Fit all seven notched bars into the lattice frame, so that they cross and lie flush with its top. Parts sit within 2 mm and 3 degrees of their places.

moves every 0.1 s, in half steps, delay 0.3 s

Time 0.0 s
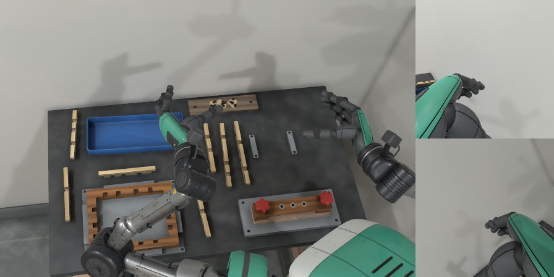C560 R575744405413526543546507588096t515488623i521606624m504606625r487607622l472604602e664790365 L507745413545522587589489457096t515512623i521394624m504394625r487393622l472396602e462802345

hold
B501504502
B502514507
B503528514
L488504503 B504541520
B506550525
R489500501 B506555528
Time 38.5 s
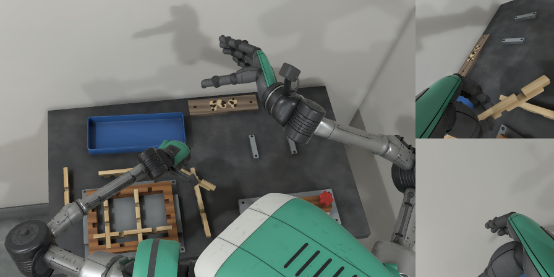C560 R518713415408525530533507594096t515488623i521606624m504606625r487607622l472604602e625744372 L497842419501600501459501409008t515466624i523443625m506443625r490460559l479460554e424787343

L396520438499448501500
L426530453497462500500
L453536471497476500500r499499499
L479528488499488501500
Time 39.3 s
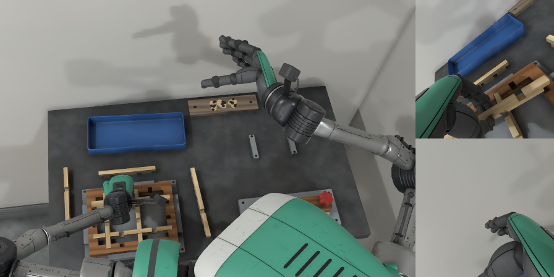C560 R518713415408525530533507594096t515488623i521606624m504606625r487607622l472604602e625744372 L466849400501600501514500401008t515466624i523443625m506443625r490458556l478459551e413759324

L497512500513498493500
L499516499510500493500
L499512499504500496500
L497508500
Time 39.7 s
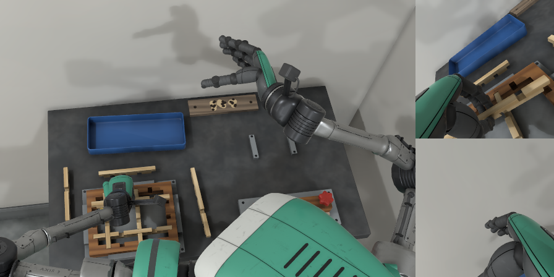C560 R518713415408525530533507594096t515488623i521606624m504606625r487607622l472604602e625744372 L465850400502600503515503401008t515466624i523443625m506443625r490458556l478459551e413759324

L496506499
L496506499507502501500
L496504499516502504500
L497506497520502505500
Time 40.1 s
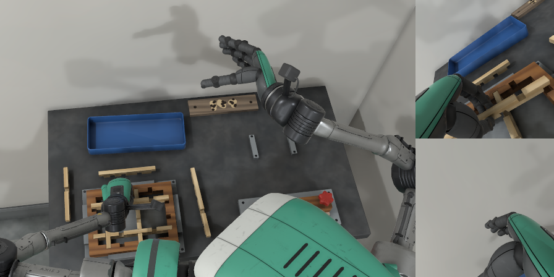C560 R518713415408525530533507594096t515488623i521606624m504606625r487607622l472604602e625744372 L465852400505600506515506401008t515466624i523443625m506443625r490458556l478459551e413759324

L500510497521502504500
L501510499517504503500
L499510499510502501500
L500506494
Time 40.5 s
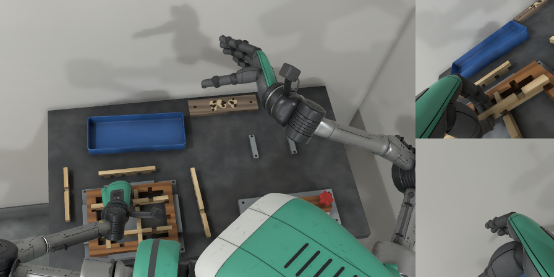C560 R519713415408525530533507594096t515488623i521606624m504606625r487607622l472604602e625744372 L464854400503599517513516402008t515466624i523443625m506443625r490458556l478459551e413760324

L501504490
L503504489
L503504491500496500500
L503502494500494500500
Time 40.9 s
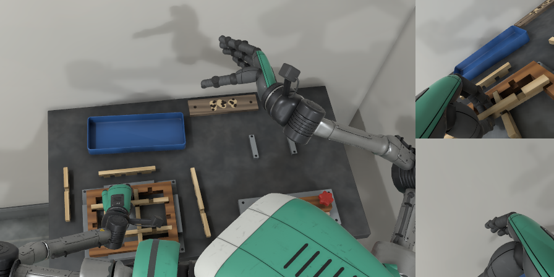C560 R518713415408525530533507594096t515488623i521606624m504606625r487607622l472604602e625744372 L465855399502597523512523403008t515466624i523443625m506443625r490458556l478459551e413761324

L503500494494492500500t499494498i499505498m500503499r500499500
L501500499484496499500
L500502506476500499500
L499504507476504499500
